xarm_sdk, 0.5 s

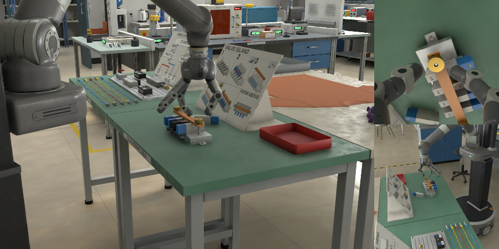R 598 -26 913, -1 0 -100, -72 69 0, 39, tips 0 -32 176, 30 121 160, 0 30 178, -30 121 160. Camera -409 -1048 1289, 65 70 -29, 73 -69 -1
arm.set_servo_cartesian([598.1, -26.3, 912.7, 179.7, -0.2, -133.8])
arm.set_gripper_position(217)
arm.move_thumb(0.0, -32.2, 175.6)
arm.move_index(30.3, 121.4, 160.0)
arm.move_middle(0.0, 29.9, 177.9)
arm.move_ring(-30.3, 121.4, 160.0)

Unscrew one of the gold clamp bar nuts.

arm.set_servo_cartesian([598.5, -26.7, 892.8, 179.8, -0.1, -133.8])
arm.set_gripper_position(85)
arm.move_thumb(0.0, -20.7, 175.6)
arm.move_index(30.3, 124.6, 157.2)
arm.move_middle(0.0, 18.9, 178.1)
arm.move_ring(-30.3, 124.6, 157.2)
